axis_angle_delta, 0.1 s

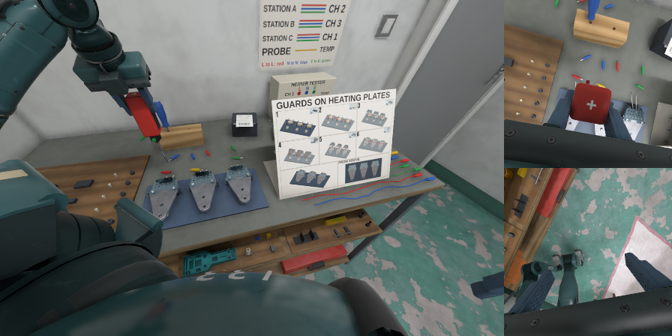R 346 -319 110, 0 0 -100, 0 -100 0, 110. L 321 482 270, 28 25 -93, 69 -72 1, 42. Base. Head 29 43. Camera 102 41 447, 64 36 -68, 49 -87 0

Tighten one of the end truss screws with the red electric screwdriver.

right position: 0.0 0.0 0.0
left position: -4.2 -0.9 0.0; rotation: 0.32 0.89 0.32 0.2; gripper: 3.0
base: 0.0 0.0 0.0
